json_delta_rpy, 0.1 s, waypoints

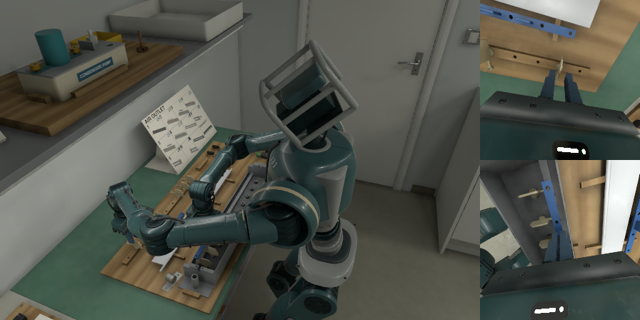R 345 109 901, 0 0 -100, 100 0 0, 3. L 587 201 896, 0 0 -100, 0 100 0, 19. Base. Camera -109 844 1828, 32 -75 -58, -93 -37 -3

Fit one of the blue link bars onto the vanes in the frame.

{"right": {"position": {"x": 0.7, "y": -0.4, "z": -6.3}, "rotation": {"roll": 0.0, "pitch": -0.3, "yaw": 0.3}, "grip": 0.00}, "left": {"position": {"x": -0.7, "y": -1.0, "z": -7.5}, "rotation": {"roll": -0.1, "pitch": 0.0, "yaw": 0.2}}, "base": {"forward": -0.4, "left": -0.2, "turn_left": 0.0}}
